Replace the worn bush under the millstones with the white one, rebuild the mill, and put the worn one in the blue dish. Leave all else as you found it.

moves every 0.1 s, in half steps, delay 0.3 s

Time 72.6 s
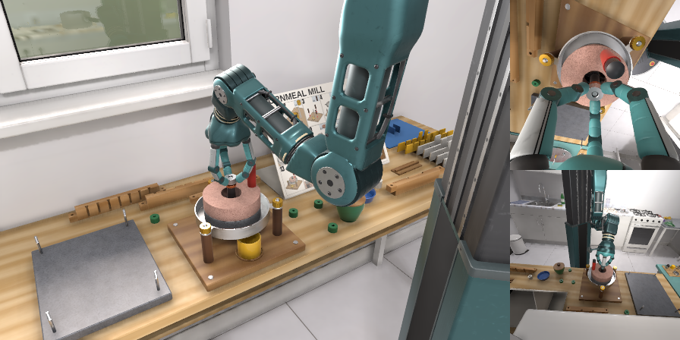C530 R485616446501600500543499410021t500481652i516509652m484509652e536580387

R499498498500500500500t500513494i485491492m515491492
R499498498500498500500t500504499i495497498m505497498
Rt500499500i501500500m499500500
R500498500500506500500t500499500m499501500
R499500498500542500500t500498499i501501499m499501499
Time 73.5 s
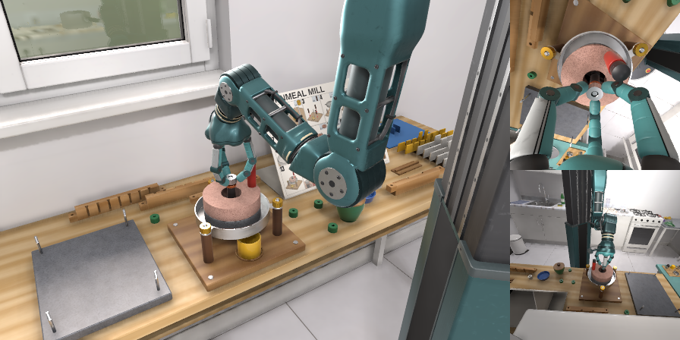C530 R485616446500600500541500409026t500478653i518511653m482511653e536580386

R498500501500596500500
R498500501500560500500
R500500500499522498500
Rt500499500
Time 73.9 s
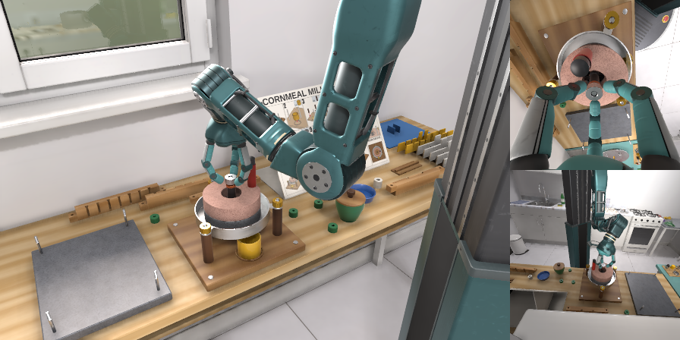C530 R485616446500600500467500406032t500476653i521512653m479512652e529579391

hold
hold
hold
hold
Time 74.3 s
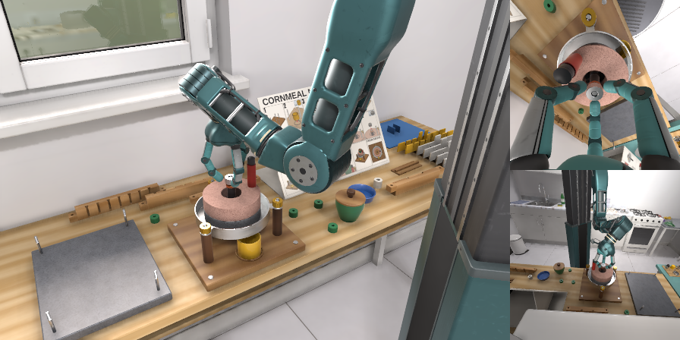C530 R485616446500600500443500418032t500476652i521512653m479512652e525578394

R498502501
hold
R500500500
hold
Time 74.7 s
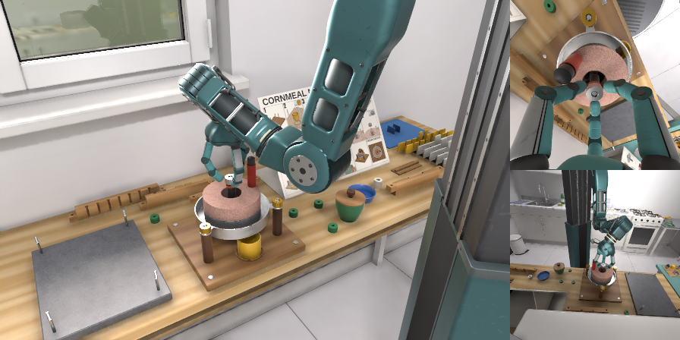C530 R484616446500600500443500418033t500475652i521512653m479512652e525578394

hold
R500500500500502500500t500505500i495497500m504498500
hold
R500500500500502500500t500505500m504497500
R500500500500502500500t500501500i499500500m505497500
R500500500500502500500i498499499m501500499
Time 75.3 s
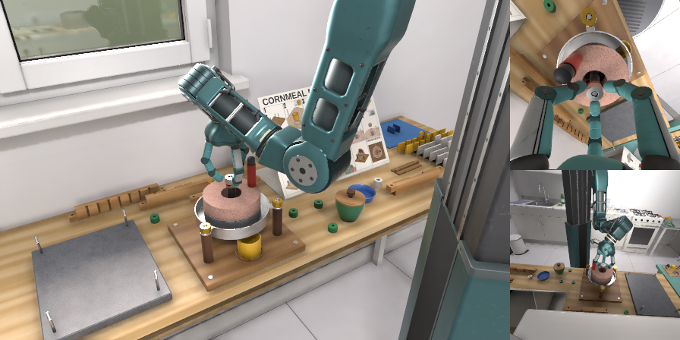C530 R484616446500600500443500418031t500476652i521512653m479512653e525578394

R500500500500496500500t500507497i490494496m508495496
R500500500500458500500t500513495i484491492m513492493
R500500500500418500500t500513494i484491491m514492492
R500500500501400502500
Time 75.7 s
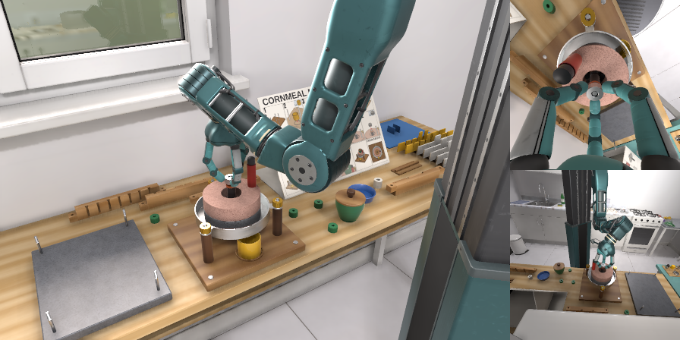C530 R484616446500600500442500419026t500478653i518511653m483510653e524578394

R500500500501396502500t500513494i483490491m515491492
R500498500500396500500t500515493i481489489m517490490
R500498500501402502500t500516492i479488488m519489489
R501498502501438502500
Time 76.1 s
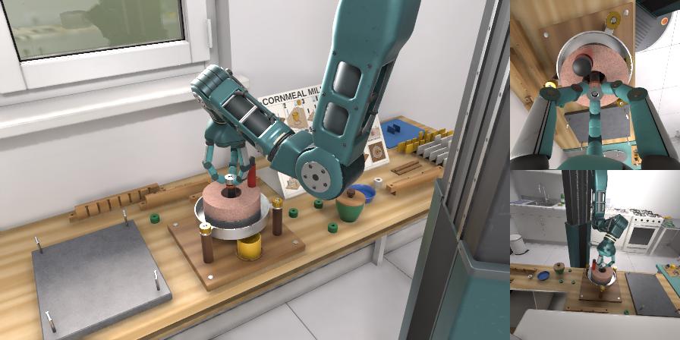C530 R484616446500600499497499400022t500480652i517510652m484509652e533580388

hold
hold
Rt500513494i483489490m516491491
Rt500511495i486491492m513493493
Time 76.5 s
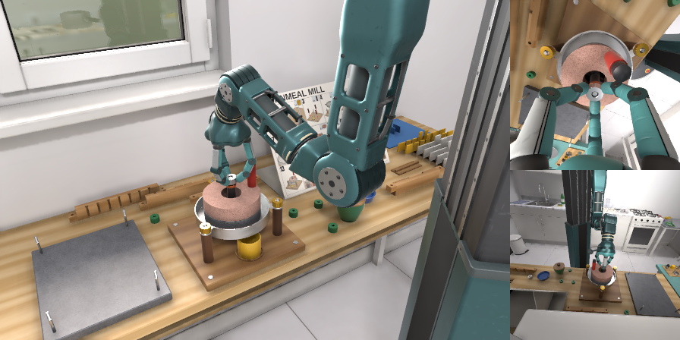C530 R485616446500600500552500414021t500481652i517510652m484509652e537580386

Ri484491492m514492493
Rt500506498i492495497m507496497
R498498501500498500500t500501500i499500500m501500500
Rt500499500i501500500m499500500
R500500500500496500500t500499499i501501499m499501499
R500500500500520500500t500498499i501501499m499501499
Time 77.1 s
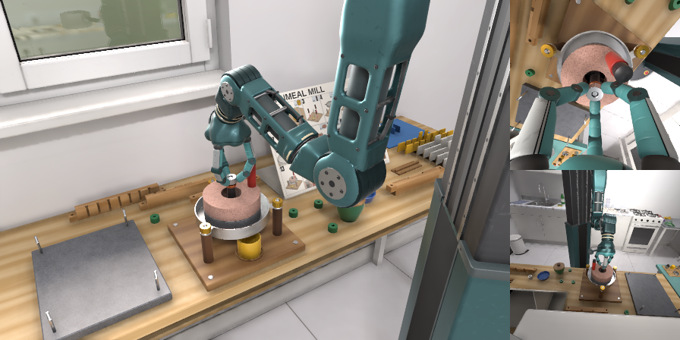C530 R485616446500600500551500414023t500480652i517510653m483510652e537580386

R500502500500564500500t500497499i502501499m498501499
R499502498500594500500t500497500
R499500498500602500500t500499500
R500500500499604498500m499501501
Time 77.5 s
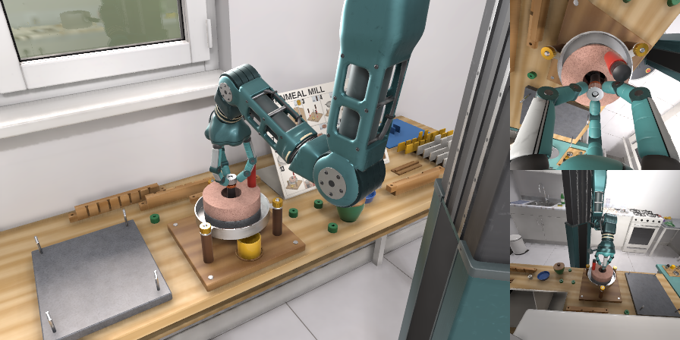C530 R485616446500600500542500409027t500478652i519511652m481511652e536580386

R500500500499604498500t500500501
R498500501499582498500t500499501m499501501
R498500501499540498500i501501500
hold
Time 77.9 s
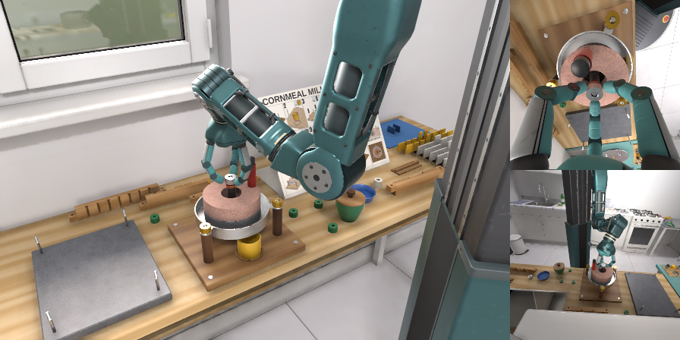C530 R485616446500600500467500406031t500476652i521512652m480512652e530579390

R502498499500500500500
hold
hold
R500502500t500505500i496498500m504497500
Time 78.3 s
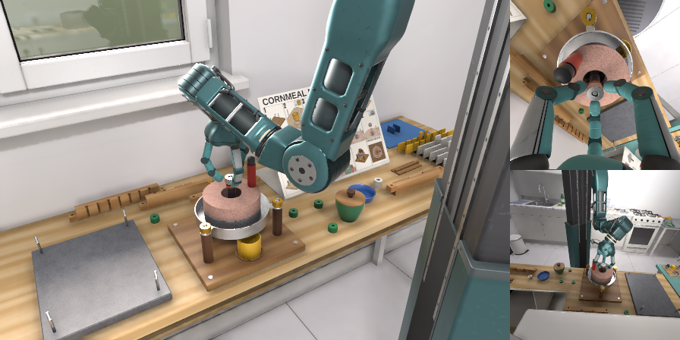C530 R484616446500600500443500418032t500476653i521512652m479512652e525578394

R500502500500502500500
Rt500505500m505497500
R500500500500502500500t500501500i496498500m502499500
Rt500504499i496498499m505497498
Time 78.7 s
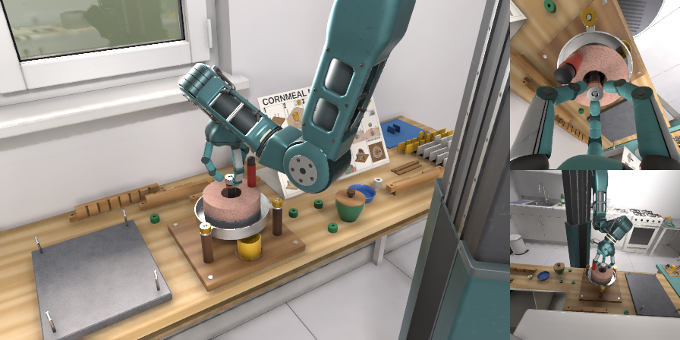C530 R484616446500600500443500418029t500478653i520512652m481511653e525578394

R499500498500494500500t500510495i489493494m512493493
R500500500500458500500t500515492i483490490m519489489
R500500500500418500500t500512494i487492493m515492492
R499498498500400500500
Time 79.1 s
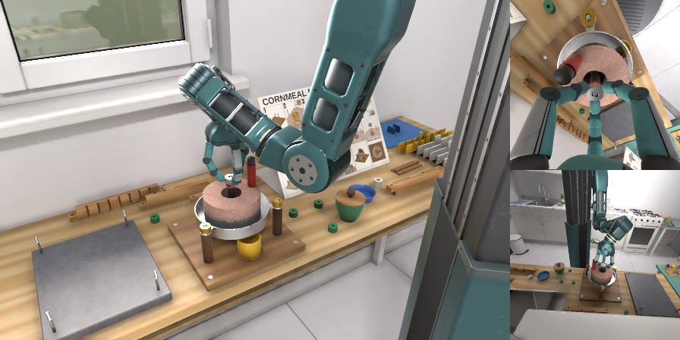C530 R485616446500600500442500419025t500479653i518511653m482510653e525578394

R501498497500396500500t500512495i485491492m516491492
R502498499501396502500t500514493i483490490m517490490
R500498500501402502500t500516492i482489489m519489488
R500498500501440502500m519489489
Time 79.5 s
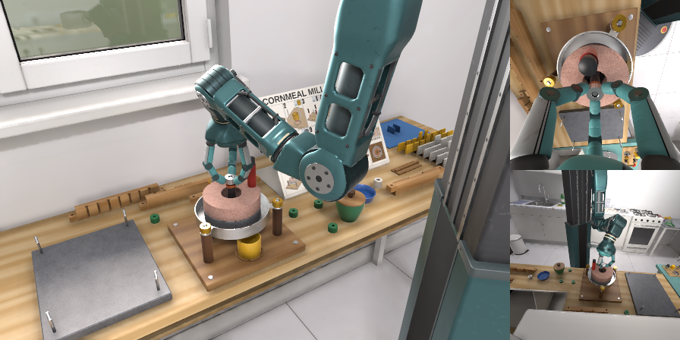C530 R484616446501600500498500400022t500481652i517510652m484509652e531580390

R500498500501478502500
Rt500513494i485491491m516490491
Rt500511496i488493494m513492494
Rm513492493
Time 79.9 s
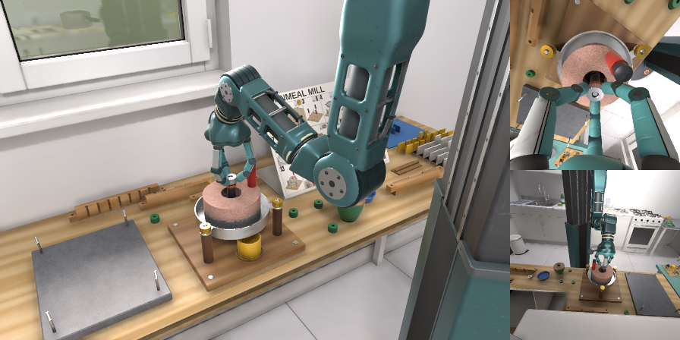C530 R484616446500600500551500414022t500481652i517510651m484509652e537580386

hold
R500498500t500511495
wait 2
R502496499t500506498i493496497m507496497
R502496499500498500500t500500501i499500500m501500500
Rt500499500i501500500m499500500
R500498500500504500500t500499500i501501500m499501500
R499500498500542500500t500498499i502501499m499501499
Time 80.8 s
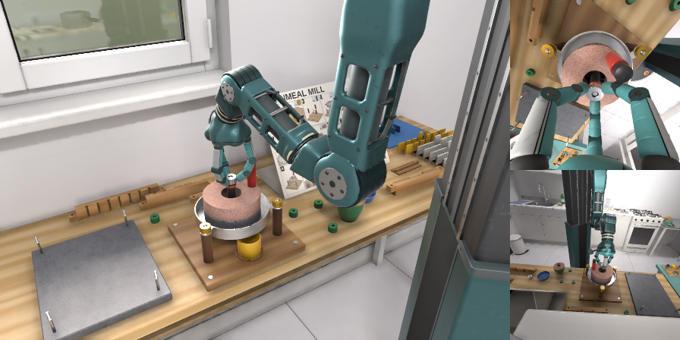C530 R485616446500600500552500414023t500480653i517510652m483510652e537580386

R501500497499582498500t500498499i502501499m498501499
R500500500499600498500t500498499i502501500
R498500501500604500500i501500500
R498500501500604500500t500499500m499501500
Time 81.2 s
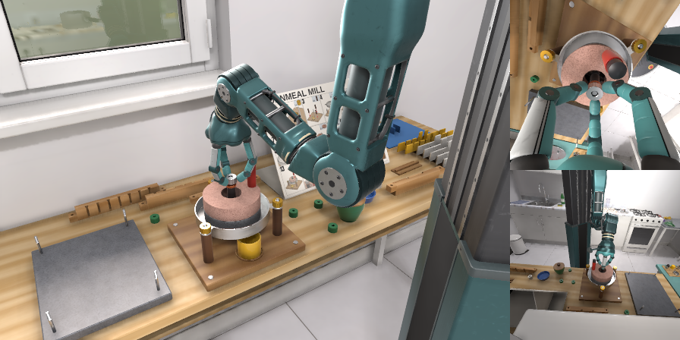C530 R485616446500600500533500406028t500477653i519511652m481511652e536580386

R498500501500596500500t500499500
R500500500499560498500i501500500
R500500500499522498500i501501501
hold
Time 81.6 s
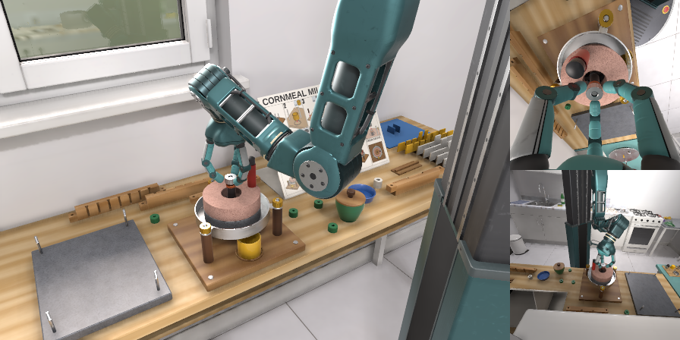C530 R485615446499600500458500409031t500476652i520512652m480512652e529579391

hold
Rt500502500i498499500m501499500
R500500500500502500500t500504500i496497500m503498500
Rt500504500
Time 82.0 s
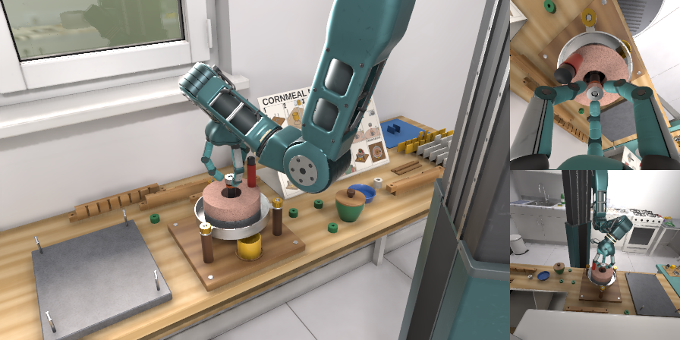C530 R485616446500600500443500418032t500475652i522512653m479512652e525578394

R500500500500502500500t500504500i496497500m503498500
Rt500499500i495497500m501500500
R500500500500494500500t500505498i493496496m506496497
R500500500500458500500t500511495i486492492m514492493
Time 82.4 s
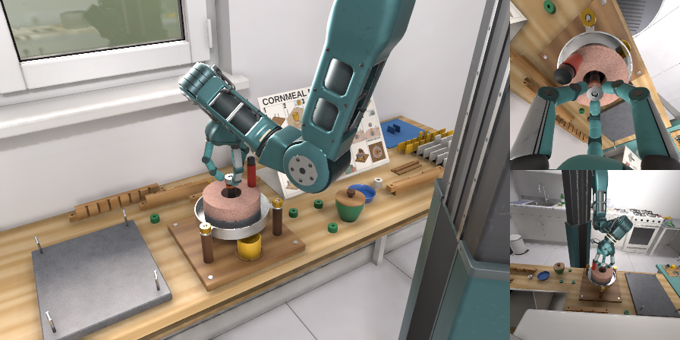C530 R485616446500600500442500419026t500479652i518511653m481511652e525578394

R500500500500418500500t500512495i486492492
R500500500500400500500
R500500500500396500500t500512495i485491492m514492493
R500500500501396502500t500514493i483490490m516491491
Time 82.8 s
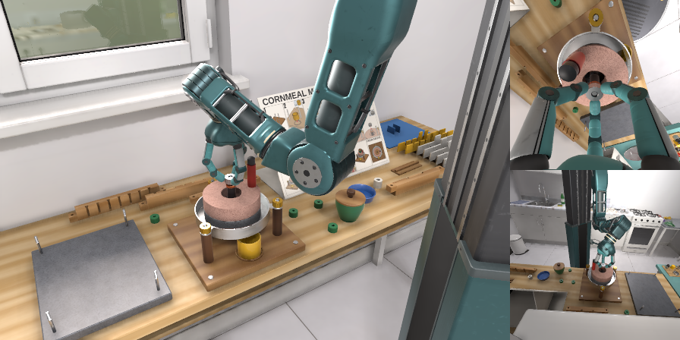C530 R485616446500600500460500408023t500480652i517510652m483510651e526579393

R500500500501402502500t500515493i481489489m517490490
R500498500501440502500m517490490
R500498500501478502500
hold
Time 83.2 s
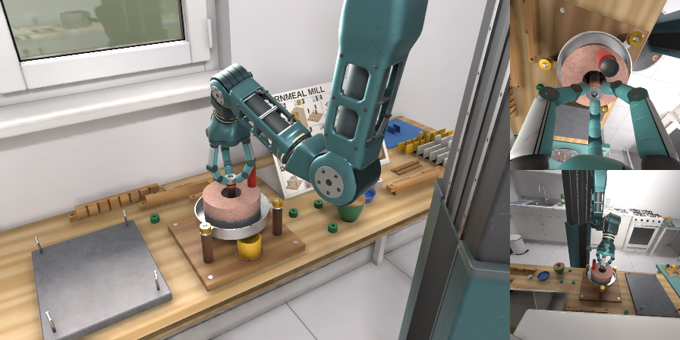C530 R485616446500600500535500406022t500480652i516509652m483510651e535580387

hold
R500498500500500500500t500511495i486492492m513492493
Rt500504499i495497498m505497498
R499498498500498500500t500499500i501500500m499500500
R499498498500504500500t500499500i501501500
R500500500499542498500t500498500i501501500m498501500
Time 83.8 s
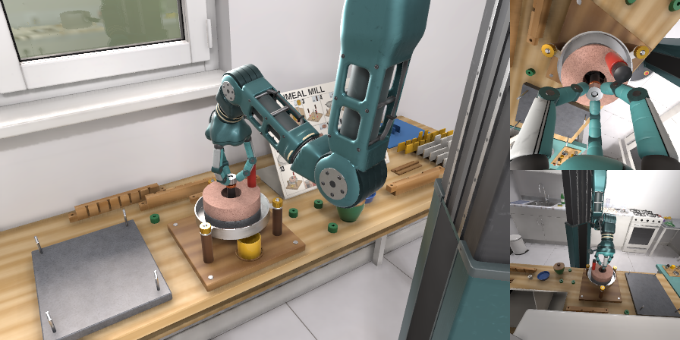C530 R485616446500600500552500415022t500480652i516509652m483510651e537580386

R500502500499582498500i501501499
R500500500500600500500t500499499
R498500501500602500500
R498500501500604500500
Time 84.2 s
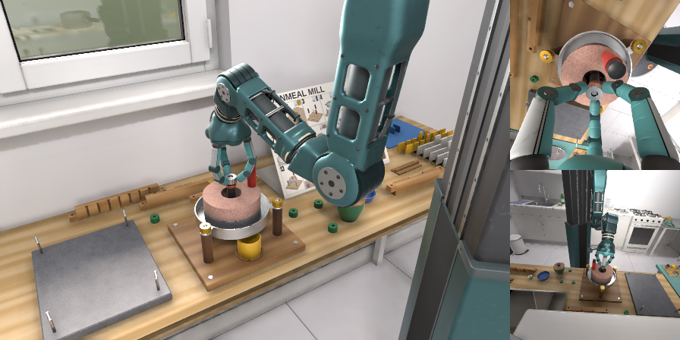C530 R485616446500600500524500403027t500477652i518511652m481511652e535580387

R498500501499598498500
R500500500499560498500i502501500m499501500
R500500500499522498500t500499501i502501501
Rm498501501
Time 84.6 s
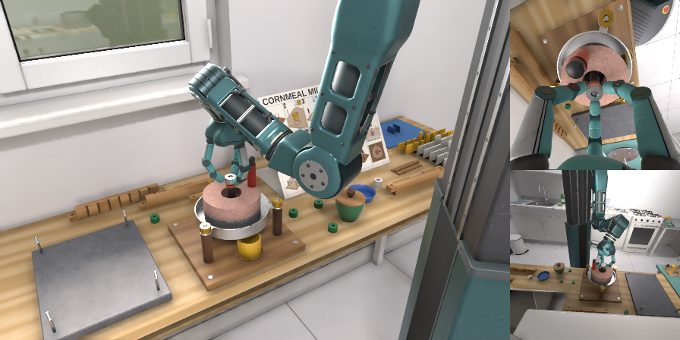C530 R485616446499600500458500409029t500477651i519511652m481511652e529579391

hold
R500500500500498500500
hold
Rt500505500i495497500m505497500
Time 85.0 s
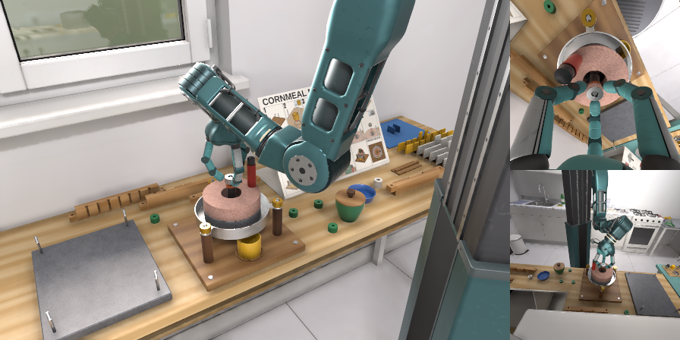C530 R485616446500600500442500418032t500476652i521512652m479512652e525578394

R500500500500502500500
Rt500505500
R499500498500502500500t500501500i499499500m501499500
R499500498500502500500t500506497i491495496m509495496
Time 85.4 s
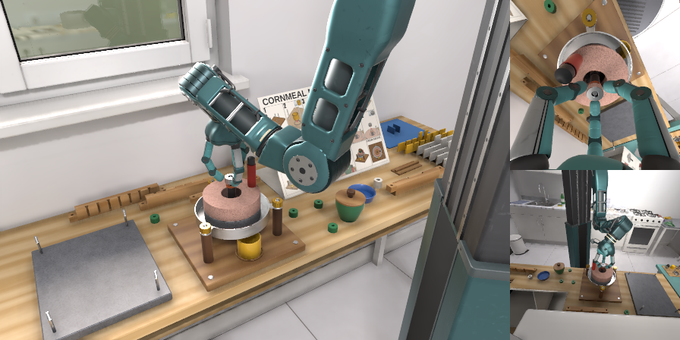C530 R485616446500600500443500418028t500478652i519511653m481511653e525578394

R500500500500502500500t500513494i484491491m516490491
R500500500500478500500t500517491i479488487m521488487
R500500500500436500500t500516492
R500498500500406500500i481489488
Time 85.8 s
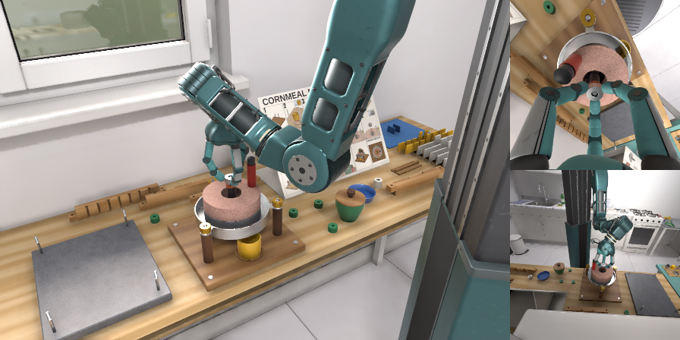C530 R485616446500600500441500419024t500479653i517510653m482510653e525578394

R499498498501396502500m519489489
R499498498501396502500i481489489
R500498500501396502500
R500498500501418502500
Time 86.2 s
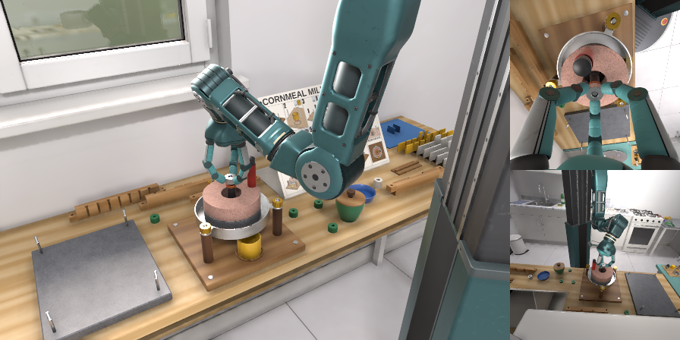C530 R485616446501600499488500401022t500480652i517510652m484510652e530579391

R500498500501460502500
hold
hold
R500498500500500500500t500512495i485491492m515491492
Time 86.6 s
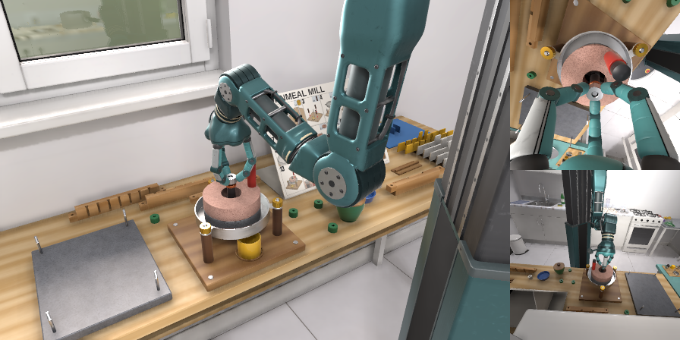C530 R485616446500600500551500414022t500481652i517510652m483510652e536580386

R499498498500498500500t500504499i495497498m505497498
Rt500499500i501500500m499500500
R500498500500506500500t500499500
R500500500500542500500t500498499i501501499m498501499
R500500500500580500500t500498499i501501499
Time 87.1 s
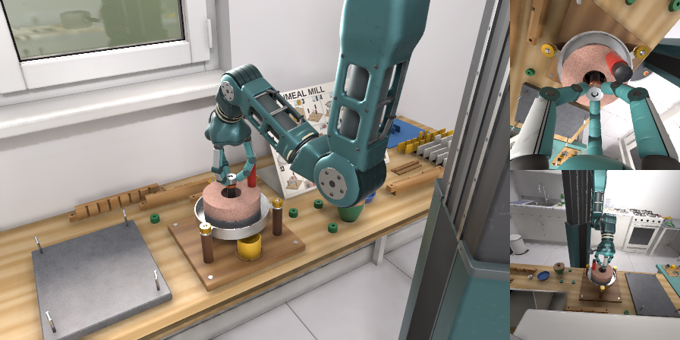C530 R485616446500600500552500415023t500480652i517510652m483510652e537580386

R500500500500600500500i502501500m498501500
R500500500499604498500t500499500
R498500501499604498500i502501501m498501501
R498500501500596500500
